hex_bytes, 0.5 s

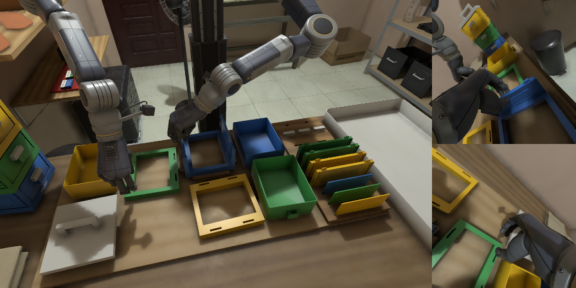R -246 520 395, -4 98 20, 17 20 -96, 34, tips 15 22 125, 24 71 125, 6 71 126, -10 40 66, -21 39 59. L -121 515 550, -14 99 -6, 96 15 22, 1, tips 15 -39 123, 24 -55 125, 6 -56 125, -10 -43 56, -22 -42 51. Base. Camera 627, -2 70 71, 100 2 0

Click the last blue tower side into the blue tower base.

7FA804802800800800A4A8008008008008008008008008008008008008008008007F97E4753800800800FFF800800800800800800800800800800800800800800800800800800
